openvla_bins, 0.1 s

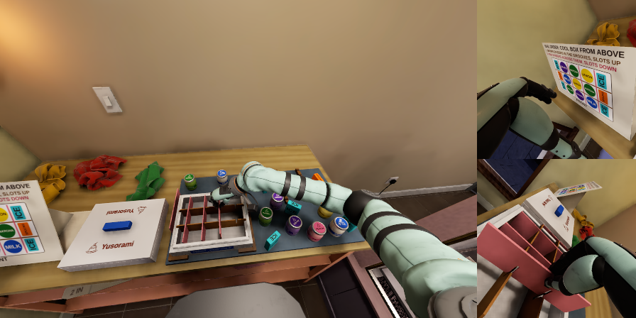R -70 171 580, -14 69 71, -99 -11 -9, 0, tips 12 36 104, 18 43 105, 4 46 105. L -601 133 321, 0 72 69, 99 11 -11, 81, tips 13 10 103, 18 -89 104, 3 -90 105. Base. Camera 646, 1 -72 -69

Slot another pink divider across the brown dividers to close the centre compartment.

128 129 130 126 128 128 0 128 128 128 128 128 128 128 128 128 128 128 128 128 128 128 255 128 128 128 128 128 128 128 128 128 128 128 128
